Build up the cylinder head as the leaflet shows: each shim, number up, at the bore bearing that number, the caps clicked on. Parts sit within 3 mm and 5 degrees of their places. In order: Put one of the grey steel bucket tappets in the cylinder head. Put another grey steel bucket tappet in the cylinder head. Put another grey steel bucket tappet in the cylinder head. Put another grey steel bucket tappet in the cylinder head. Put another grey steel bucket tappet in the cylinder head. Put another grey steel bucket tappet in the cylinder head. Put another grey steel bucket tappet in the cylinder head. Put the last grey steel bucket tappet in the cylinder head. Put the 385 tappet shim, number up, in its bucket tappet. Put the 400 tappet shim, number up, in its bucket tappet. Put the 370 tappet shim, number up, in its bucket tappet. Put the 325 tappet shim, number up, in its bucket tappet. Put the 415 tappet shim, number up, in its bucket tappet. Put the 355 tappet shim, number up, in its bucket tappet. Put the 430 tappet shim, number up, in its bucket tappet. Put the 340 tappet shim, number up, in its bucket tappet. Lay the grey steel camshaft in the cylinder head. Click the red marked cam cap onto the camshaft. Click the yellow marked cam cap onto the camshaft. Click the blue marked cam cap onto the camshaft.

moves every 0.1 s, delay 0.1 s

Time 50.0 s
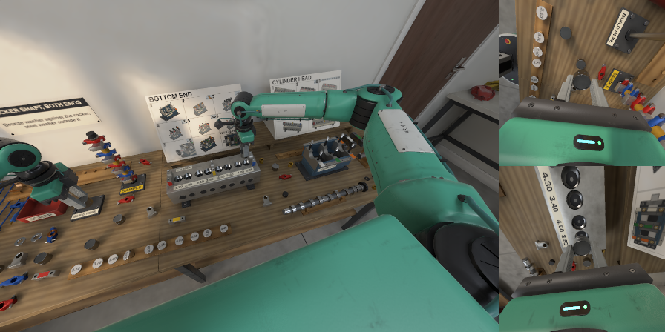C549 R496627375500600500471500596034e584558346 L362623315500600500455500590034e339559226

R504528499500501500500
R502524499
R501516499
R501511499
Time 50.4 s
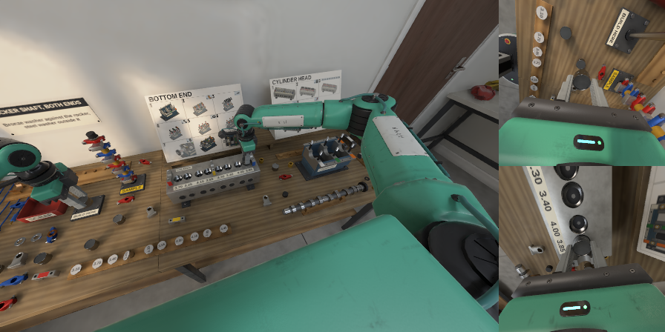C549 R497637374500600500472500596034e584563345 L362623315500600500455500590034e339559225

R502510499
R502506499
hold
hold
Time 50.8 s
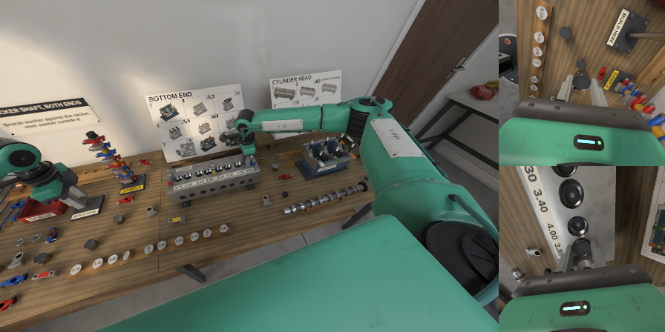C549 R497641375500600500472500596034e584565345 L362623315500600500455500590034e339559225

R501499499500500500511
hold
hold
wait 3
R501491500
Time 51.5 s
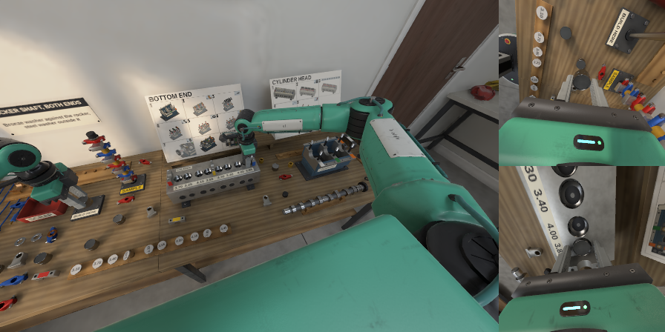C549 R497641375500600500472500596045e584565346 L362623315500600500455500590034e339559225

R501481500
R501468499
R504458500500501500500
R517462504500506500500
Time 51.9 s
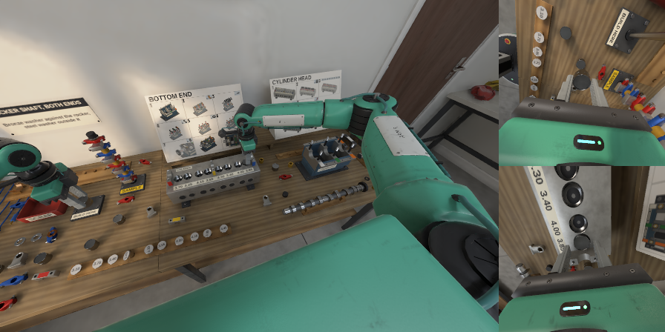C549 R497633375500600500472500596045e585562345 L362623315500600500455500590034e339559225

R530476508500511500504e522486494
R537502510500514500500
R539524511500515500500
R539535510500515500500
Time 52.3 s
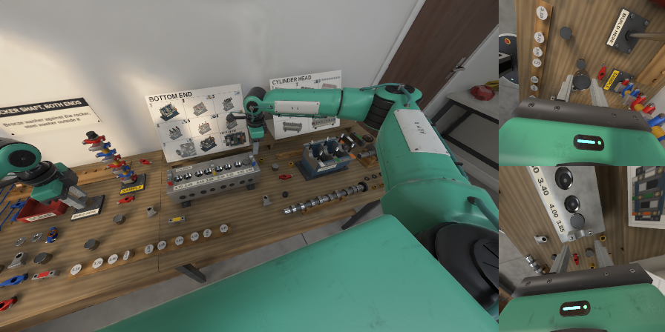C549 R508624378500600500486500599049e594557343 L362623315500600500455500590034e339559226

R538534510500515500504
R539535510500515500500
R538535509500514500500
R531537508500512500500
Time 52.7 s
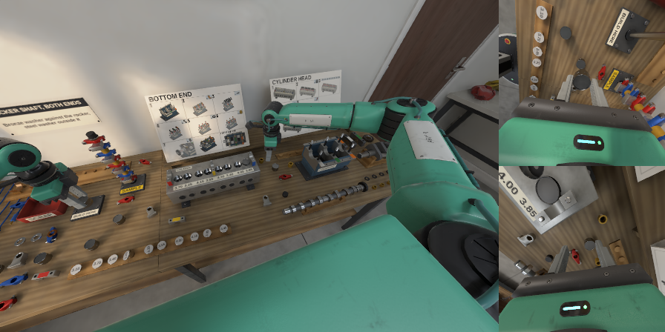C549 R524640382499600500510500600053e604563337 L362623315500600500455500590034e339559225

R523538506500510500500
R513531503
R505521500e495506502
R501510499501500500500e496501502
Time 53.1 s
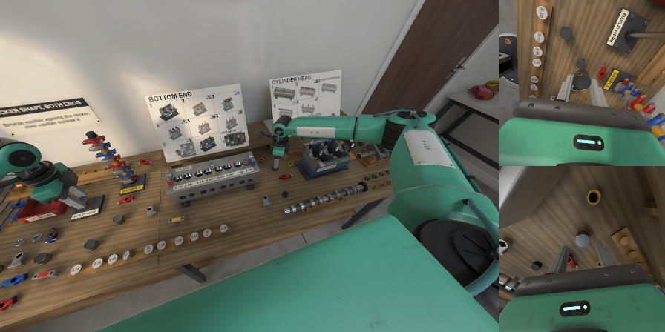C549 R534655385499600499524501597053e607570335 L362623315500600500455500590034e339559225

Re498500501
hold
hold
hold
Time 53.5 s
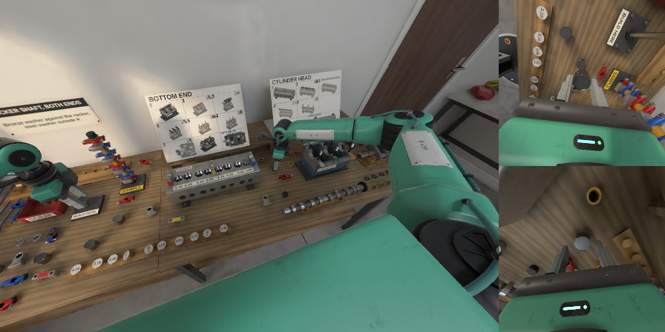C549 R535658385499600500524500597053e607570335 L362623315500600500455500590034e339559226

hold
R500499499
R499499499
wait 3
R501502499
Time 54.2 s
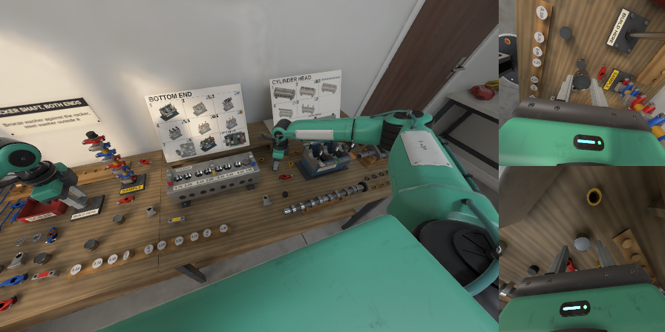C549 R534658385499600500524500597053e606570335 L362623315500600500455500590034e339559226

R501506500
R500508500500500499500
R500507499
hold
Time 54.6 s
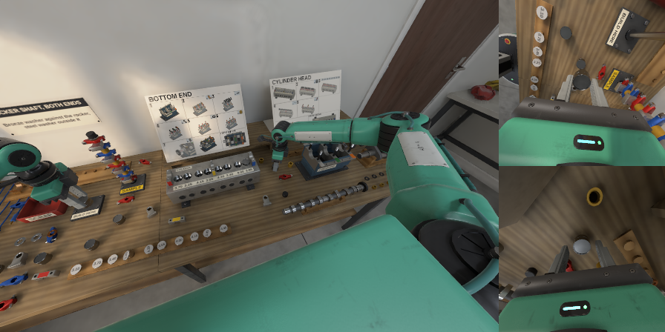C549 R534661385500600500523500597053e605571336 L362623315500600500455500590034e339559226

hold
R501499500500500500497
hold
hold
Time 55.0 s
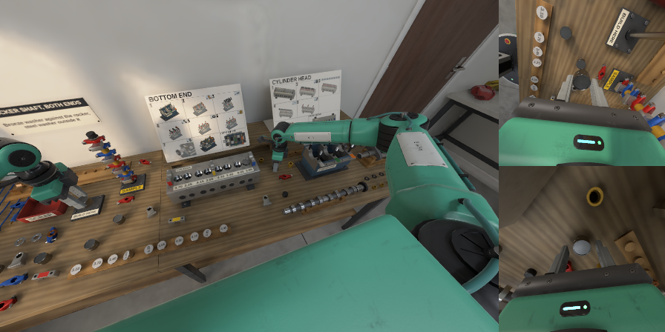C549 R534662386500600500524500597050e605571336 L362623315500600500455500590034e339559226

hold
R501499499500500500472
hold
hold
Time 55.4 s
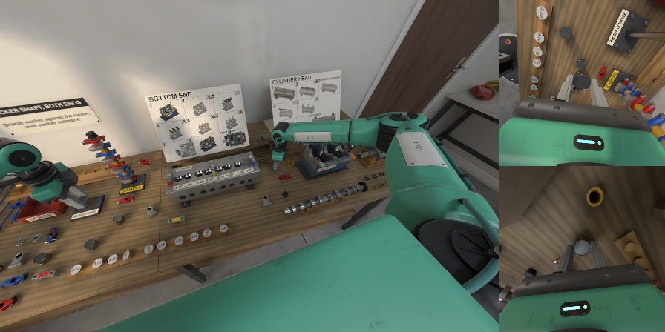C549 R534662386500600500523500597034e605571336 L362623315500600500455500590034e339559226

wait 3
R500491499
R500481499
R498467499
R494456497500499501500
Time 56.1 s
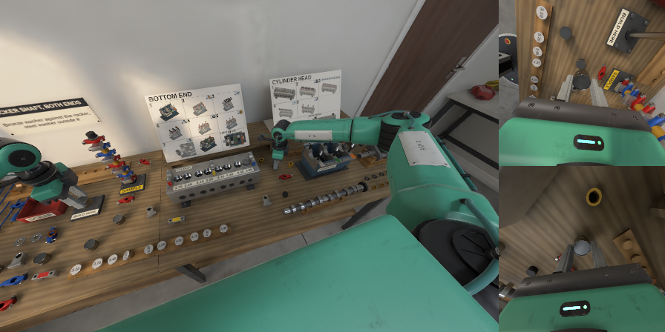C549 R534658385501600500524500597034e606570335 L362623315500600500455500590034e339559225

R485453495500495500500
R476457492500491500500
R469458490500489500500
R468460490500488500500
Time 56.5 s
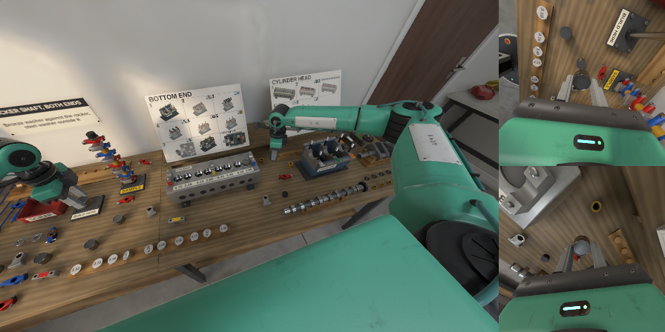C549 R528639384500600500516500599034e606563336 L362623315500600500455500590034e339559226

R465461489500487500500e477483512
R462465488500487500500
R458474486500487500500
R455485485500486500500
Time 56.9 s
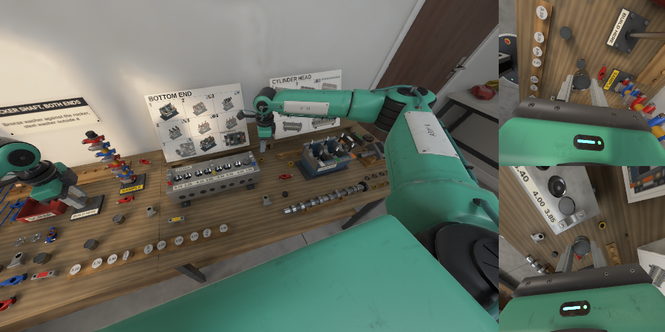C549 R512622379500600500497500600034e597555341 L362622315500600500455500590034e339559226

R455499485500486500500
R458509486500488500500
R469511490500491501500
R482508494500495501500
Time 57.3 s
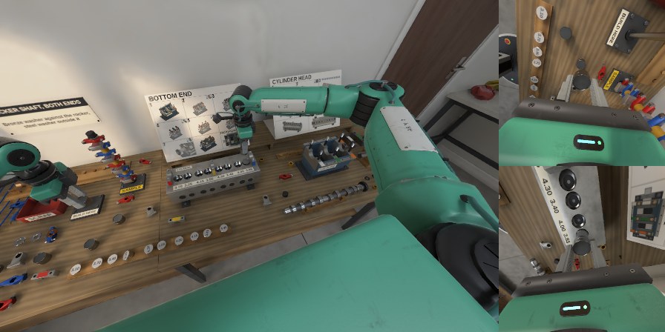C549 R493621373501600500477500597034e581556347 L362622315500600500455500590034e339559225

R493504496500498501500
hold
hold
hold
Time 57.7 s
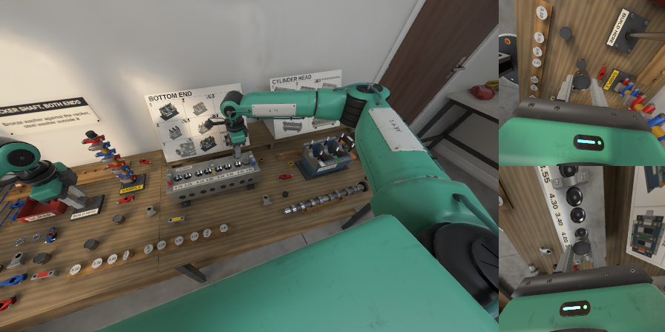C549 R488623372500600500472500596034e577557348 L362622315500600500455500590034e339559225

R501499500
hold
R501503499 Le501496503
R502511499
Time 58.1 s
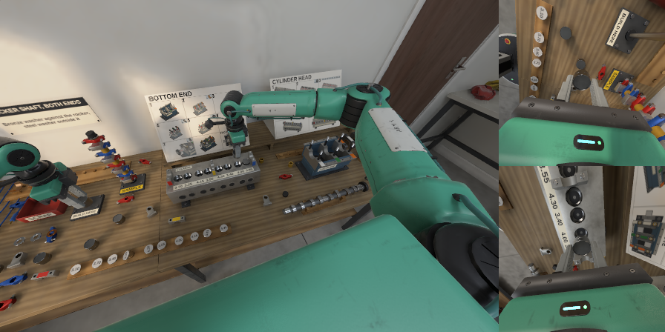C549 R488624372500600500472500596034e577558348 L362623315500600500455500590034e339559225

R502520499
R502529498
R501526499
R501519499
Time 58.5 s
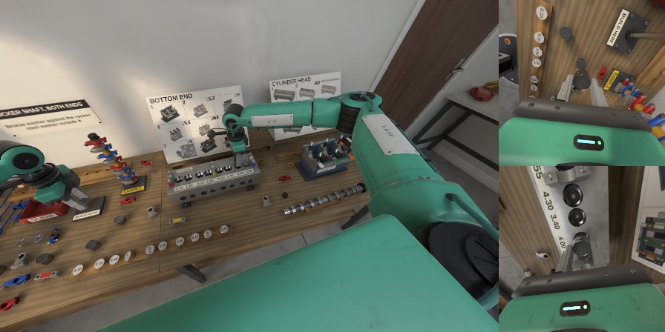C549 R488636372500600500472500596034e576563347 L362625315500600500455500590034e339560225

R501512499
R502510499
R501511500
hold
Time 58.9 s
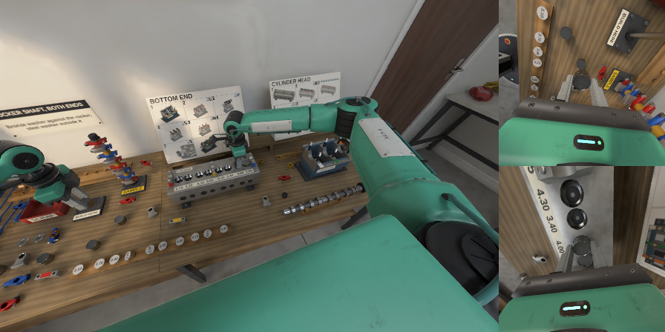C549 R488642372500600500472500596034e575566348 L362625316500600501455500590034e339560226

hold
R501498499501500500500
hold
R501498500500500500511
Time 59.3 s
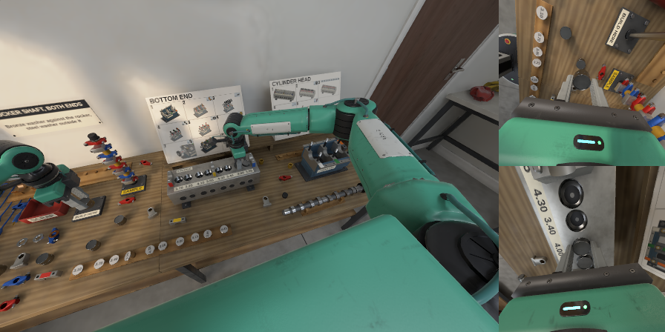C549 R488643372501600500472500596034e575567347 L362625315500600500455500590034e339560226

hold
R501499499
hold
hold
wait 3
